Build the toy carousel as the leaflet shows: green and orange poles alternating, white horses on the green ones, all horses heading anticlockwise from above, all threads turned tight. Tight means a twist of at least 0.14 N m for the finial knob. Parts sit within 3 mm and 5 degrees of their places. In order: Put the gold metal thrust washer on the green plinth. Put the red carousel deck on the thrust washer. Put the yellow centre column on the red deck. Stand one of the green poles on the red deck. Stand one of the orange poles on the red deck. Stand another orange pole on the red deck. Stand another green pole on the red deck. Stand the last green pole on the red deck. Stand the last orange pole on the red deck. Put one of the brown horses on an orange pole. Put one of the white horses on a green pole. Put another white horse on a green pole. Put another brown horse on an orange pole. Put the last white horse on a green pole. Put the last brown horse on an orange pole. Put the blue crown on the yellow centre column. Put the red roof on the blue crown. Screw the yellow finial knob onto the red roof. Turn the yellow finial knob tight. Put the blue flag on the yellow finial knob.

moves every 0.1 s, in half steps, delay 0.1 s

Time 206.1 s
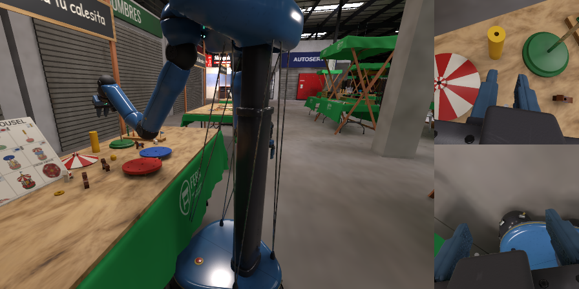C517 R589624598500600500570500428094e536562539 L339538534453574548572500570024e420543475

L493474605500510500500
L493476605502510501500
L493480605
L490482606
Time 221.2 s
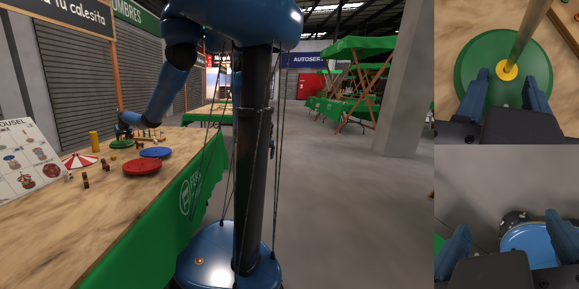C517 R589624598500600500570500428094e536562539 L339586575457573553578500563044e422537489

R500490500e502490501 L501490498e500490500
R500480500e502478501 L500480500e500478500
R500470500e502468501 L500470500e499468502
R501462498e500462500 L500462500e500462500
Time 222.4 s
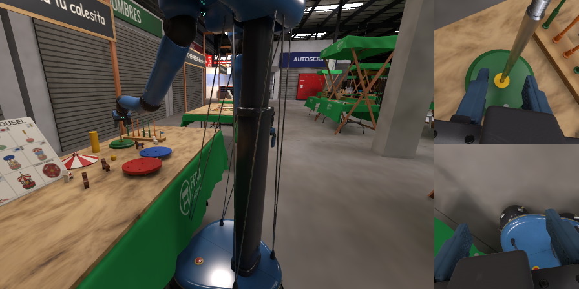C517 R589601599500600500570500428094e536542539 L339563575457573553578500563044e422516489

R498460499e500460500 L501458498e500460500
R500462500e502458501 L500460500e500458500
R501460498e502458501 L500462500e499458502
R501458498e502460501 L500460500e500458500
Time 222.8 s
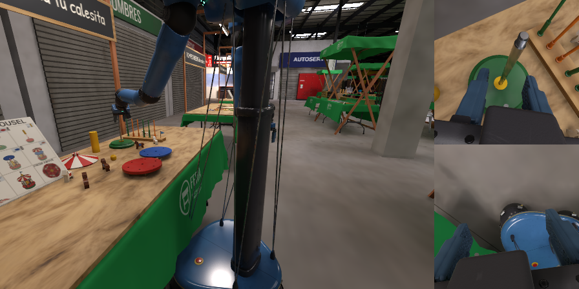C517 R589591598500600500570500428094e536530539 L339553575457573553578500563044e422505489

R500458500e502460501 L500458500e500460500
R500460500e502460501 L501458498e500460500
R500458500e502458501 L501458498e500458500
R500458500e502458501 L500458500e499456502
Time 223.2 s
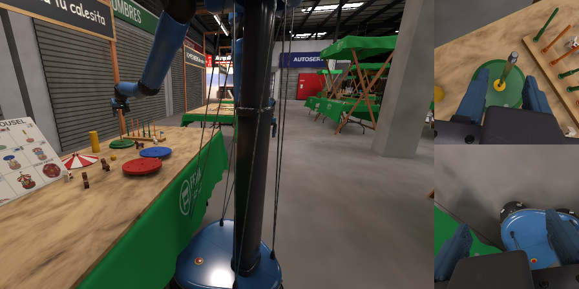C517 R589582598500600500570500428094e536521539 L339543575457573553578500563044e422496489

R500458500e502458501 L500458500e499458502
R500458500e502460501 L500458500e500458500
R500458500e502458501 L500460500e500458500
R500466500e502458501 L500464500e499458502
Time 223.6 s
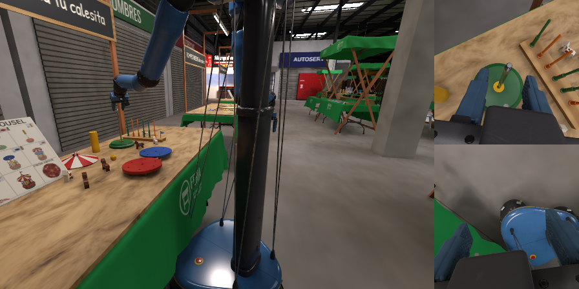C517 R589573598500600500570500428094e536512539 L339534575457573553578500563044e422487489

R500476500e502462501 L500474500e499462502
R500484500e502478501 L500484500e499476502
hold
hold
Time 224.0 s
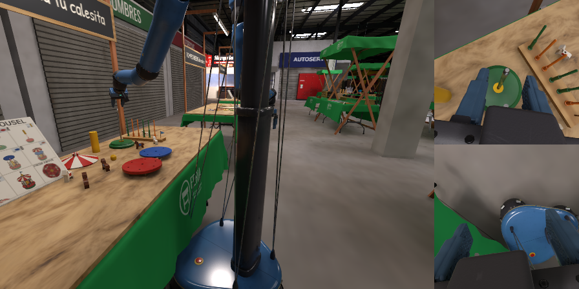C517 R589569598500600500570500428094e536506539 L339531575457573553578500563044e422481489

hold
hold
L510504483501498498500
L520512463502496492540
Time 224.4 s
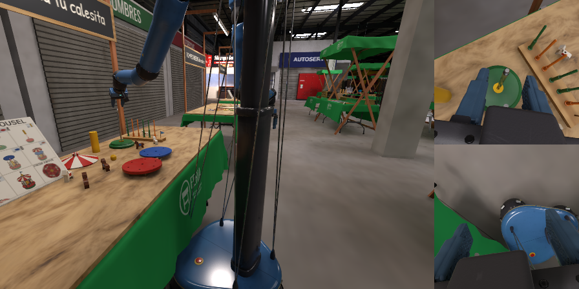C517 R589569599500600500570500428094e536507539 L339530575457573553578500563044e422481489

L531522441507494485540
R501498498 L541528424511492481540
L548534412513492478540
L550534409514490476528
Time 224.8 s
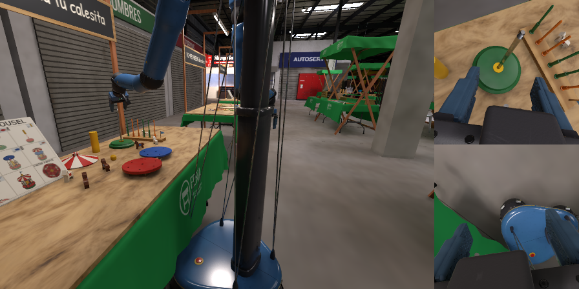C517 R589569598500600500570500428094e536507539 L348537559464574556572485567080e432494475

L550534409515490474500
L550536409517490475500
L549534411517490475500
L549534411518490474500
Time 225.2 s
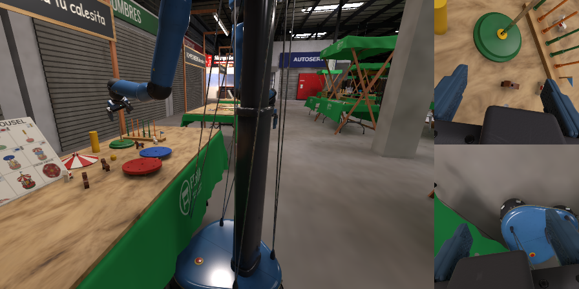C517 R589569598500600500570500428094e536507539 L360545538473573563562463569094e444503460

L552534410520490475500
L551532412519488476500
L551532412519488476500
L549532411520490475500
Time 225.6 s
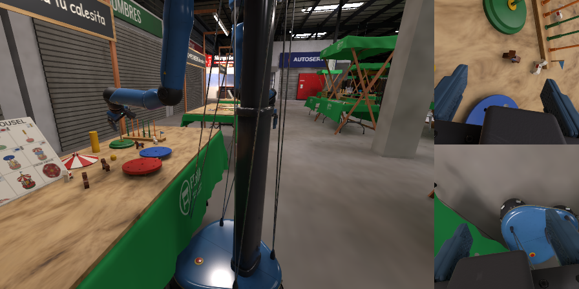C517 R589569598500600500570500428094e536507539 L371552519480567572547442567094e458506449

R500500500 L549532411522490476500
L550530413521490477500
L551530412521490477500
L549530411521490477500
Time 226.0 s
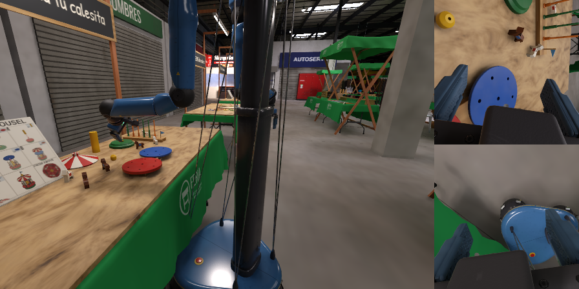C517 R589569598500600500570500428094e536507539 L383558499485557581530425558094e470507446

L549530411520490479500
L551530412521490480500
L551530412520490482500
L551532412519492481500
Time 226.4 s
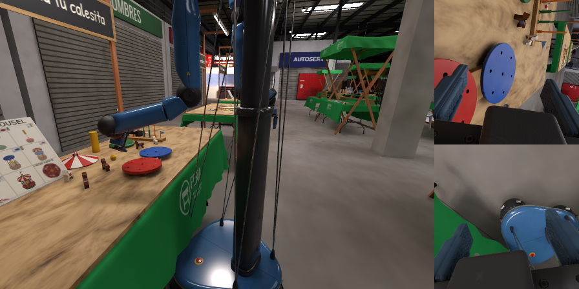C517 R589569598500600500570500428094e536507539 L393564482486546588516414548094e473507447

L551532412518492483500
L552532410516492484500
L553532413516494484500
L551532416515494486500
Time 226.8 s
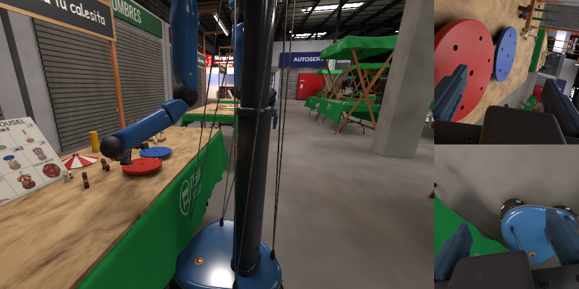C517 R589569598500600500570500428094e536507539 L406571460484533593501406534094e468507446

L545530429511496490500
L537530446507500492500
L525526471
L514520492
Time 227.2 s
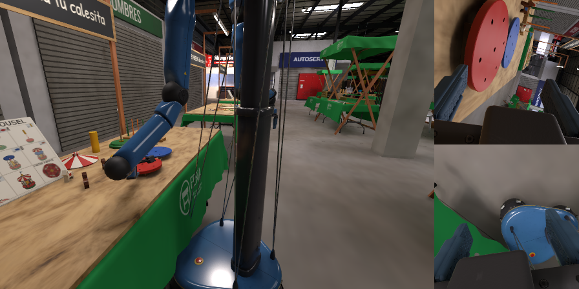C517 R589569598500600500570500428094e536507539 L415578448483527595495404526094e461506437

hold
hold
hold
hold
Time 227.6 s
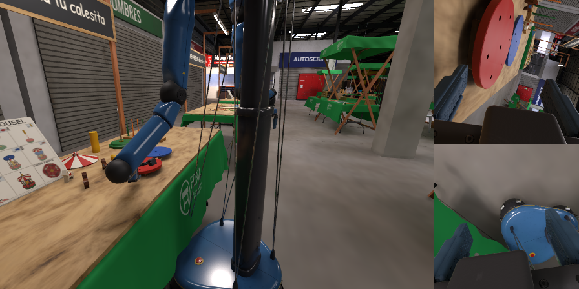C517 R589569598500600500570500428094e536507539 L415579448484528595495404527094e461506437

L497514510
L494524522
L491524530
L492518533
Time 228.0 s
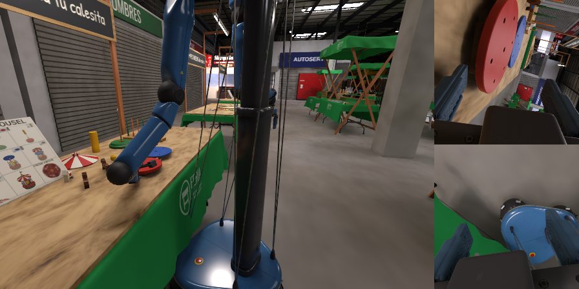C517 R589569598500600500570500428094e536507539 L414583453484528595495404527094e459506435

L493512531
L494508529
L497504524
L498502520500498500460
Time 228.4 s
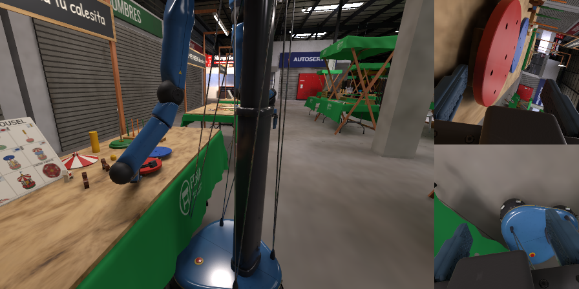C517 R589569598500600500570500428094e536507539 L413585458484528595495404528094e459506437

L498500511500500500460
L500500504500500500460
L498498499500500500460
L500498500500500500460
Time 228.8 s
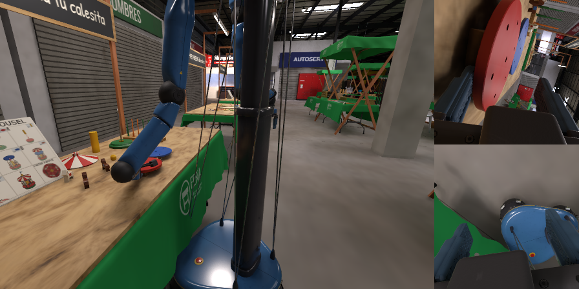C517 R589569598500600500570500428094e536507539 L413585461484528595495404528062e460506438

L500500500500500500460
L500500500502500501460
L499498497502500501460
L500498500500500500460
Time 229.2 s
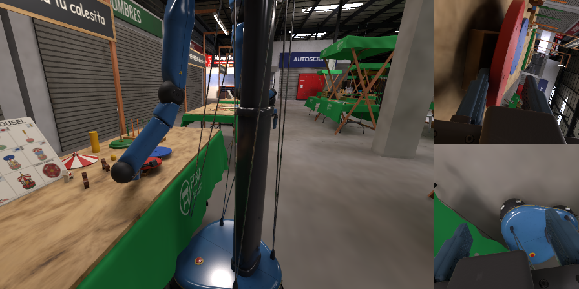C517 R589569598500600500570500428094e536507539 L412585460484527595496404527036e459506438

L502500501500500500471
hold
L500500500
L500498500498500499500
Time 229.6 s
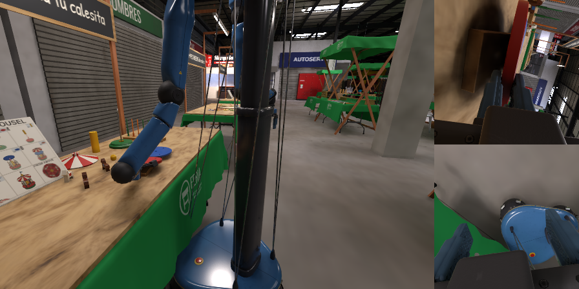C517 R589569598500600500570500428094e536507539 L413585460484527595496404526015e459506437

L500484500
L498468499
L491454499
L480444498499498502500
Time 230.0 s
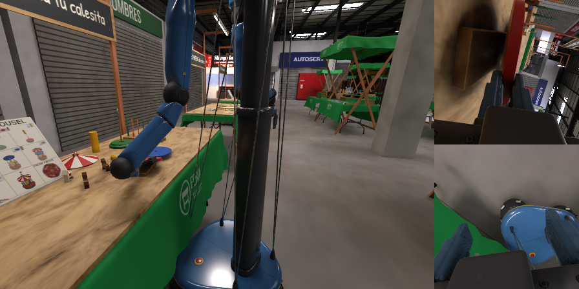C517 R589569598500600500570500428094e536507539 L412579460484529594495404528014e465507443

L458430496498492503500
L436418494496486502500
L422414490495480504500
L416418489494478506500
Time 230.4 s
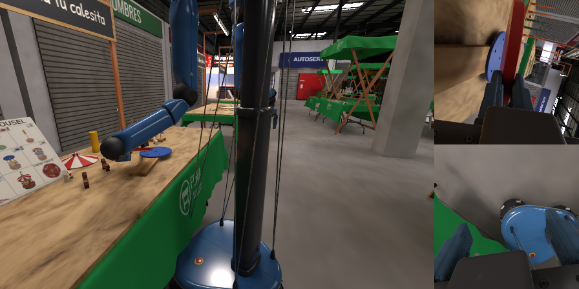C517 R589569598500600500570500428094e536507539 L399562459474533591494406532013e471507448

L412420487492476505500
L411422486491474504500
L408424486490474505500
L411426486491476504500
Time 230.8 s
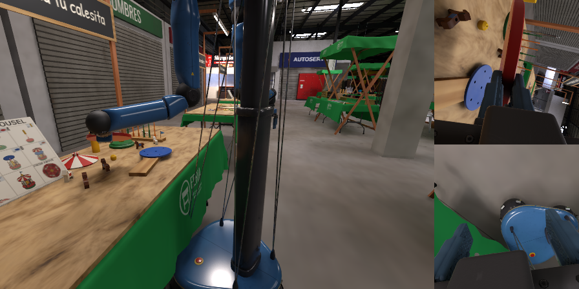C517 R589569598500600500570500428094e536507539 L379545456457539581490408539013e472507448

L413430485492478502500
L420438485493480503500
L439452489495486504500
L460468492496492502500
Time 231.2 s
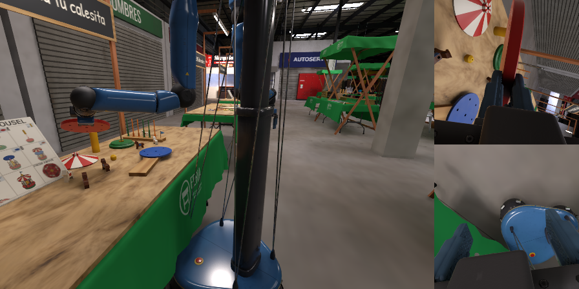C517 R589569598500600500570500428094e536507539 L363532453446543572485411543013e467507445

L481484496
L496494500
hold
L500498500502500501500
B500500499
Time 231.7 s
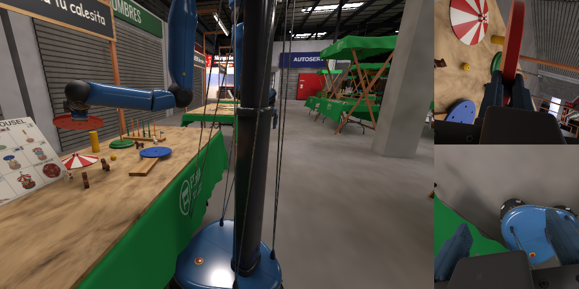C517 R589569598500600500570500428094e536507539 L360530453444544571484411543013e466507445

B501500492
B502500480
L502498501 B502500465
B503499453
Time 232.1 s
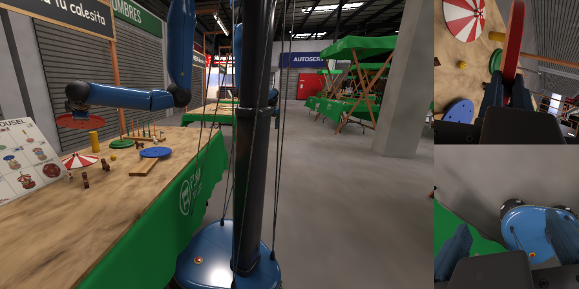C517 R594569595500600500566500425094e537507538 L359530459448544573486411543013e464507446

B504499442
B505499435
L502498501502500501500 B505499429
B506499429
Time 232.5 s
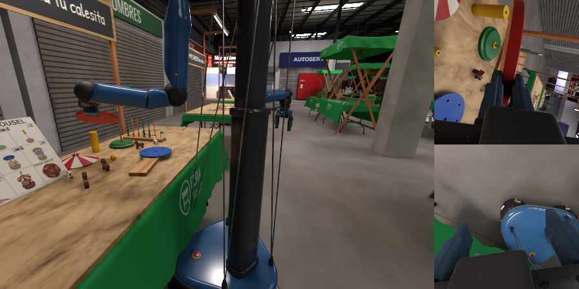C517 R616569578500600500549500413094e549507534 L357530495464544583496411545013e457507460

B505499431
B505499436
B504499443
B503499454
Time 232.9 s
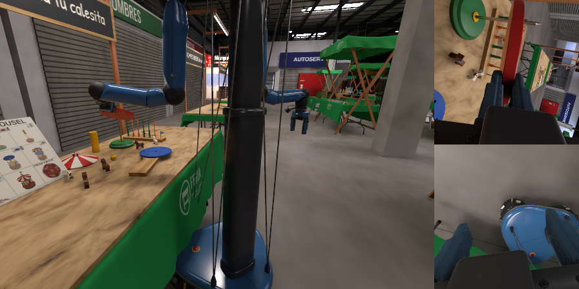C517 R632569558500600500531500405094e558507528 L362530528481544588505411545013e453507474

B502499467
L499498497 B502500482
hold
hold
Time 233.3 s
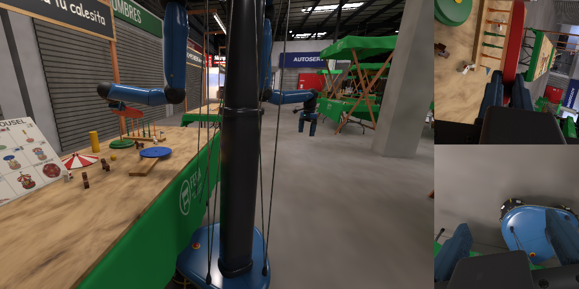C517 R637569551500600500525500403094e561507526 L366530538487544589508411545013e453507479

hold
hold
hold
L502498501
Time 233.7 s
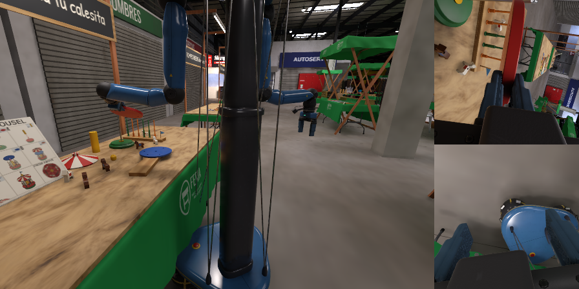C517 R636569551500600500525500403094e560507526 L365530538487543589508411545013e453507479

hold
hold
hold
R500502500 L500502500
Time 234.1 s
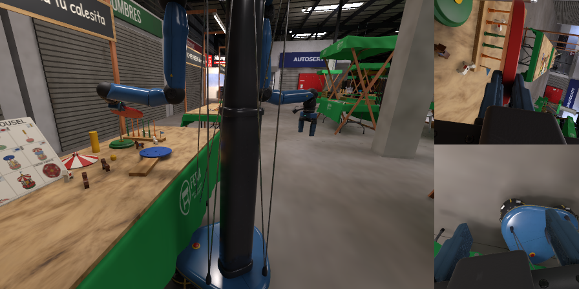C517 R636569551500600500525500403094e560507526 L365530538487544589508411545013e453507479

R500512500e500512500 L501510498e500512500
R500526500e500528500 L501524498e500528500
R500538500e500538500 L500536500e500538500
R500548500e500540500 L500546500e500540500
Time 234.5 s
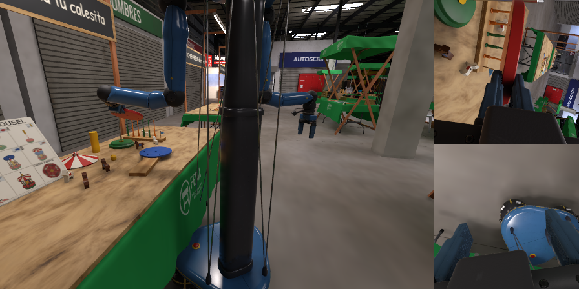C517 R636575551500600500525500403094e560512526 L365536538487544589508411545013e453512479

R500548500e500540500 L500548500e500540500
R501542498e500540500 L500540500e500540500
R501540498e500540500 L500538500e500540500
R500540500e500540500 L500538500e500540500
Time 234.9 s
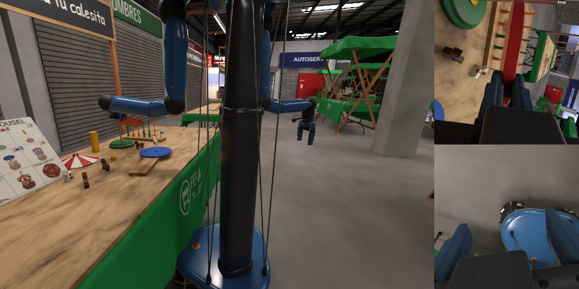C517 R636585551500600500525500403094e561521526 L365546538487544589508411545013e453521479

R500538500e500540500 L500536500e500540500
R500540500e500540500 L500538500e500540500
R500540500e500540500 L501538498e500540500
R500538500e500540500 L501536498e500540500
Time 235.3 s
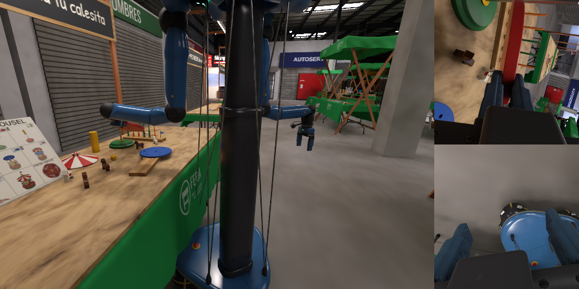C517 R636594551500600500525500403094e561530526 L365555538487544589508411545013e453530479

R502536501e500540500 L500536500e500540500
R500530500e500540500 L500530500e500540500
R501518498e500532500 L500516500e500532500
hold
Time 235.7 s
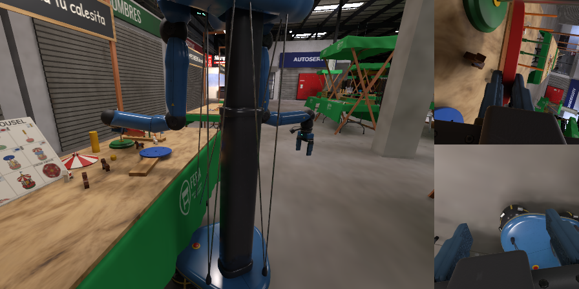C517 R636600551500600500525500403094e560538526 L365561538487544589508411545013e453538479

hold
hold
hold
hold
L506484509503498499500
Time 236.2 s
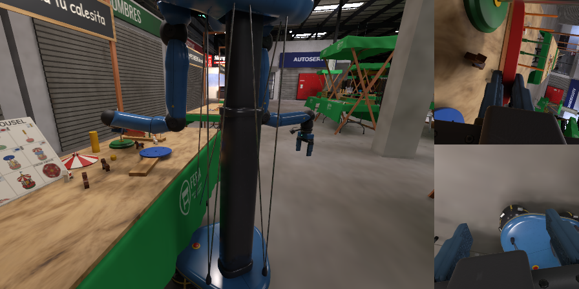C517 R636600551500600500525500403094e560538526 L365561538487543589508411545013e453538479

L513464522507496500500
L518440536513492498500
L520422547517488499500
L522410553522484499500
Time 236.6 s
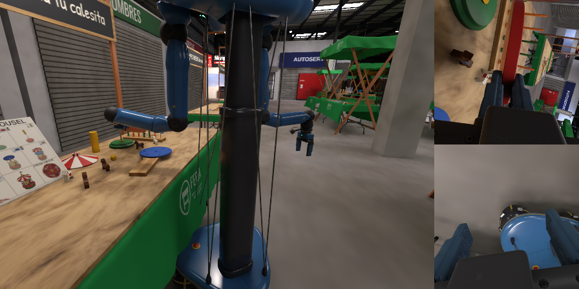C517 R636600551500600500525500403094e560538526 L368552544483538591504408540013e457538478

L518406555524484498500
L506410555526484499500
L493420550526482499500
L473442537523484500500
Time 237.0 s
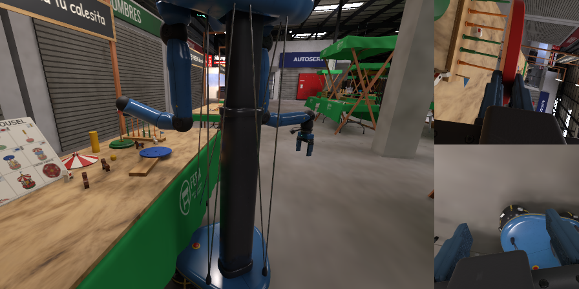C517 R637600551500600500525500403094e560538526 L370532556471523593500403524013e461538476

L451464527522486502500
L427484517522484502500
L409500511521482503500
L415510509517486503500
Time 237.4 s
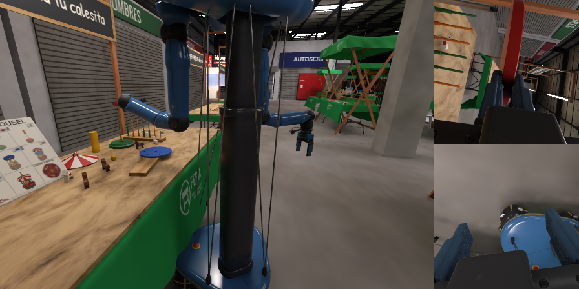C517 R636600551500600500525500403094e560538526 L360526561461509592499400509013e455538478

L431516510512490503500
L458522507
L482526503
L495518501
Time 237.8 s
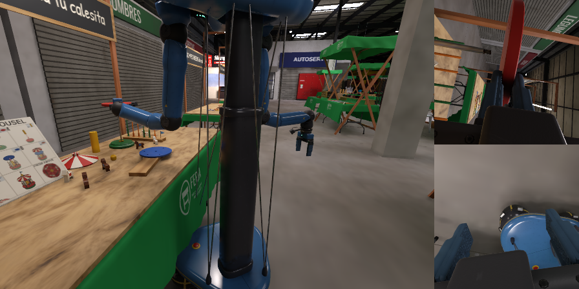C517 R636600551500600500525500403094e560538526 L345530564454500589500400500013e446538482

hold
R500500500
hold
L501498498
L500502496502500501500
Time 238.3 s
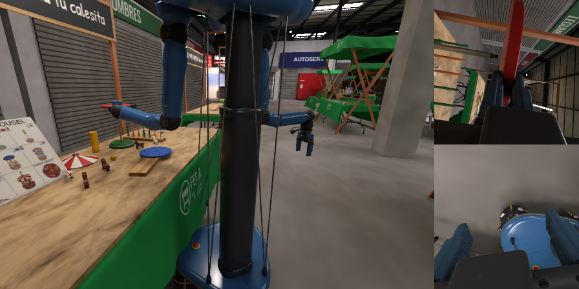C517 R636600551500600500525500403094e560538526 L344532564454500589500400500013e446538482

L502508492503500502500
L501510494
L502512497
L501514498
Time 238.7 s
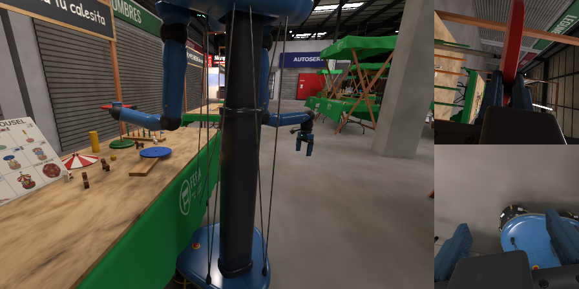C517 R636600551500600500525500403094e560538526 L345533563454499589501400499013e446538482

L500516500
L500518500
L500522500
L501536498
